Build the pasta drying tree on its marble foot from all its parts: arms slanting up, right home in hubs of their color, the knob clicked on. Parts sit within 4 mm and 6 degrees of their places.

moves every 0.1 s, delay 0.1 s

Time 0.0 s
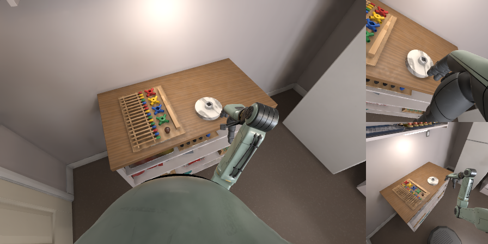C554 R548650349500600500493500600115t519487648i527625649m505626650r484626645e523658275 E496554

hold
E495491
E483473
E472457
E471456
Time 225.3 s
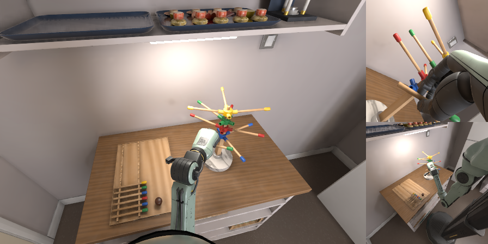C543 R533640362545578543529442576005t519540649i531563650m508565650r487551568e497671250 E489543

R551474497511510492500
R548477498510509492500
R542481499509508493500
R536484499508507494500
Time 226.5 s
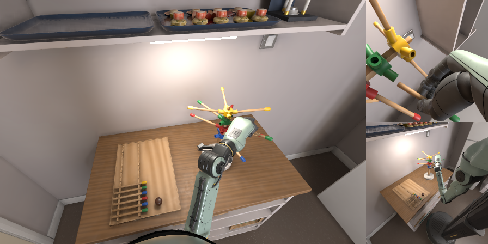C543 R568623366568556547531420551005t519540649i531563650m508565649r487551568e503669258 E489543

hold
R499498502501502501500t502513496r500501500
R498497504502504501500
R498498504502503501500
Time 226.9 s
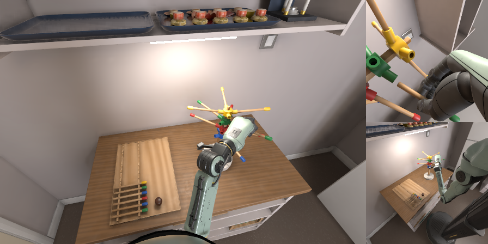C543 R567623367569556546533419549005t519540648i531564650m508565650r487551568e502669259 E489543

R497500503501501500500
R497500503
R497500503
R497501504
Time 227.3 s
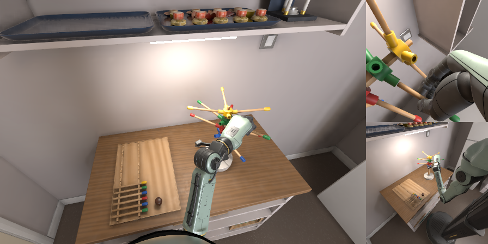C543 R566623368569556546534419548005t519540648i531564650m508565650r487552568e502669260 E489543

R496501504
hold
R499500501
hold
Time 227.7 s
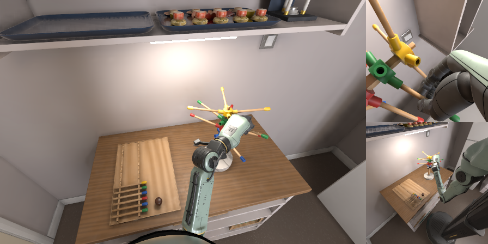C543 R565623370569556546534419548005t519540648i531564650m508565650r487552568e502669260 E489543

hold
R498501502
R495502505
R494502506
R494501506
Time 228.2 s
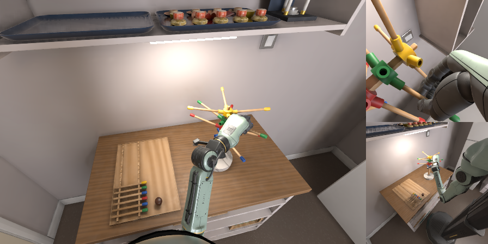C543 R564624371569556546534419548005t519540648i531564650m508565650r487552568e502669261 E489543

R496501505
R497501503t501509497i499494498m500497499
Rt500503499i500498499m500499499
R500500499t500499500i500501500m500501500
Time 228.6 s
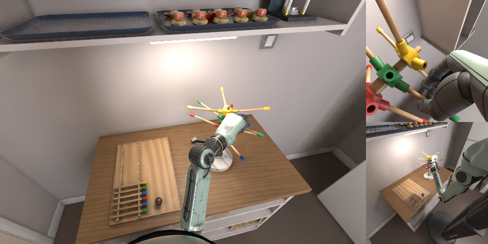C543 R562624373569556546534419548005t519540648i531564650m508565650r487552568e501669262 E489543

R501500499
Ri499501500m500501500
Rt500499500i500501500m500501500
Rt500497500i500503500m500503500
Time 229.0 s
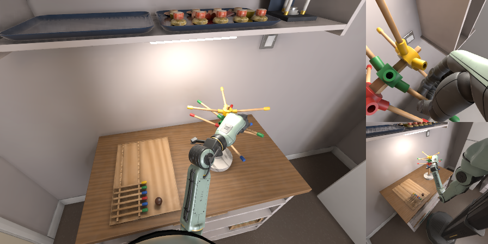C543 R562624373569556546534419548008t519538649i531565650m508566650r487552568e501669262 E489543

Rt500493500i500508500m500509500r500499503
Rt500495500i500510500r500497507
Rt500498500r500497508
R499501499t501501500m500502500r500499507
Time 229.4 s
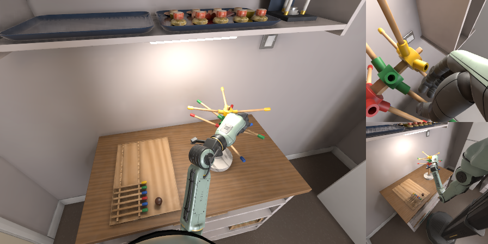C543 R562624373569556546534419548021t519533649i531573650m508574650r487550571e501669262 E489543

R498503498t501503500r500500505
R496503496
R493498494t500502500r500500502
R489493491
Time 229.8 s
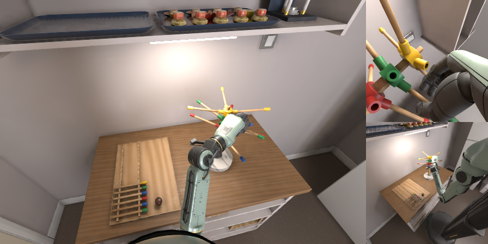C543 R561625371569556546534419548022t520535649i531576650m508576650r487549579e501669260 E489543

R487492487499501502500
R487497482496501504500t500502500i500496499m500498500
R488510477492500508500t500501500i500498499m501500500
R487522475489499511500t500504499i499497499m500498499r500500499
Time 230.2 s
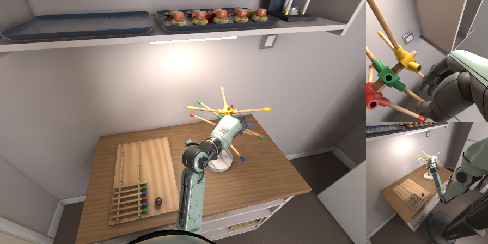C543 R555624365567561543538423551019t520537649i531574650m508575650r487549580e499670257 E489543

R478530478486496513500t500501500i500499500m500498500r500499500
R466534484485493513500i500501500m499500500r500499500
R455532494487491510500t500504499i500499500m500499500r500500499
R449528501488489507500t500501500m500499500r500501500
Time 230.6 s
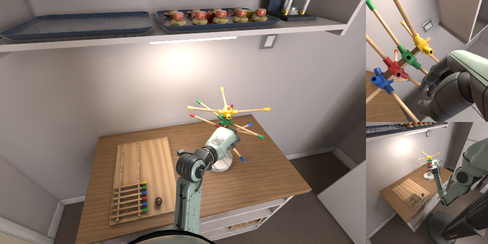C543 R542638356551579533545442568017t520538648i531573649m508574649r487548579e497670252 E489543

R445525504489488506500i500501500m501500500
R445524505491489506500t500504499i500499499m500498499r500500499
R445524504491489507500t500500501i500500501m500499501r500500501
R445524502490488507500t500501500i500500501m500499500r500500501
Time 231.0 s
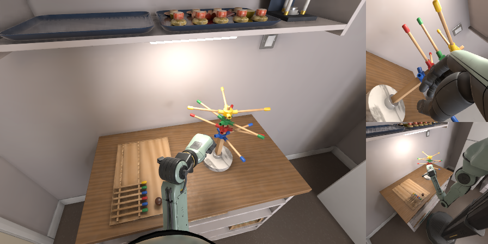C543 R518650357539588528537457582012t520541648i531572649m508573649r487549579e495670251 E489543

R444524501489487507500t500497501i500502501m500501501
R445525499488488508500t500499500i500499500m499500500
R446526497488488508500m500500501
R445525496488488507500m500499500
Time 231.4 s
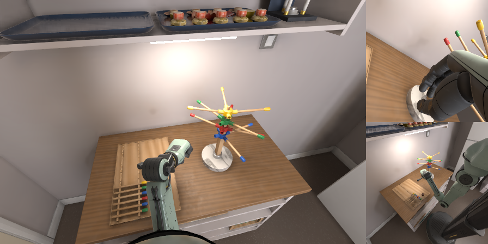C543 R493661356525595519524475594014t520540649i531573650m508573650r487549580e493670254 E489543

R445524495489488507500
R445524494489488507500
R444524493490488506500
R444523493490489506500
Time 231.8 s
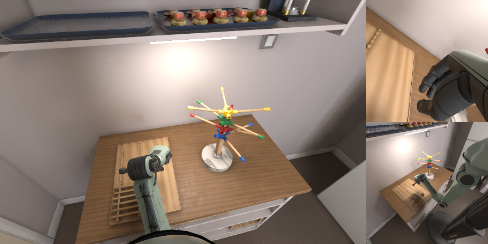C543 R469672352515599506508493599013t520540648i531572650m508572650r487549580e489669257 E489543

R444522492490489506500
R445521492491489506500
R449519492492490506500
R455518492493491505500
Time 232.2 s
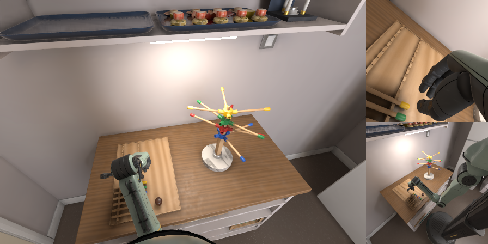C543 R444682348508599493491508599013t520540648i531572650m508572650r487549580e484668261 E489543

R463518493494493504500
R472520494495495503500
R483521497497497503500
R492518499
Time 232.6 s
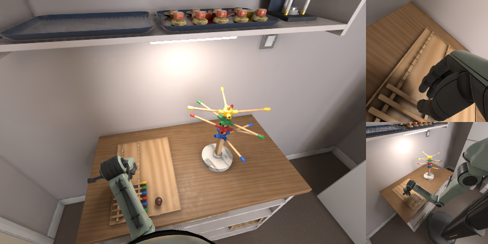C543 R430689344505599485482515597013t520540648i531572650m508572650r487549580e481667262 E489543

R497510500
hold
hold
R501504501500499500500
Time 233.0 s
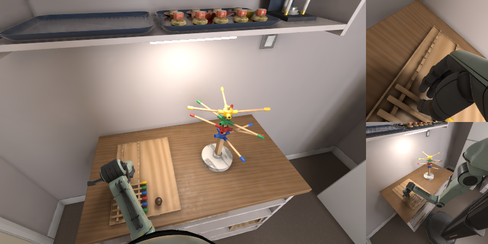C543 R428694344503599484480516597013t520540648i531572650m508572650r487549580e482668261 E489543

R501509501
R500510500
R500509500
R500507500
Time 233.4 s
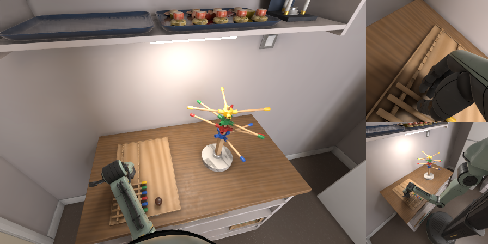C543 R428697344504599484480516597013t520540648i531572650m508572650r487549580e483668260 E489543

R500506500
hold
R500502500500500501500t500501500
Rt499500500i500498500m500498500
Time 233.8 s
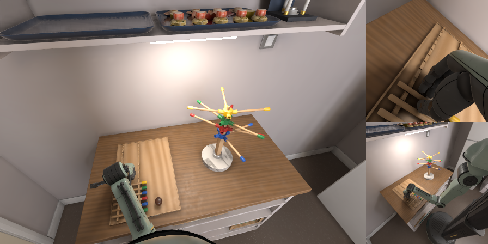C543 R428700345503599485479516597014t520539649i530571650m508572650r487549580e483668259 E489543

Rt500501500i500495500m500495500
Rt500501500m500495500
Rt501500500i500495500m500495500
Rt501500500i500495500m500495500
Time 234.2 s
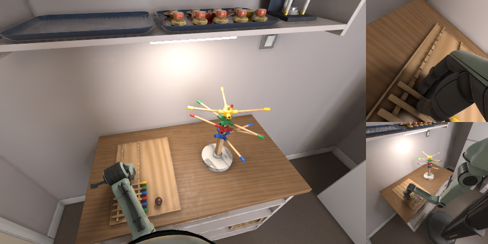C543 R428700344502599485479516597009t519539649i530567650m508567650r487549580e483668259 E489543

Rt500502500i500500499m500499500
Rt500507499i500499499m500499499r500500499
Rt501511497i499498498m500497497r500500496
Rt501513496i499496498m500496497
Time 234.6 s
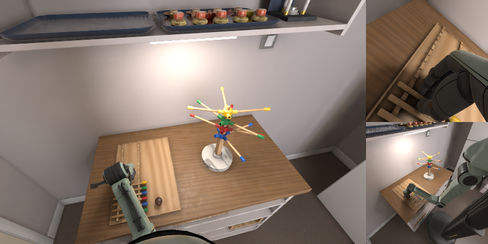C543 R428700344503599484479516597007t519539649i531565649m508565650r487549579e484668259 E489543

Rr500500496
Ri499494499m499495498r500500497
Rr500500497
Ri499495499r500500497
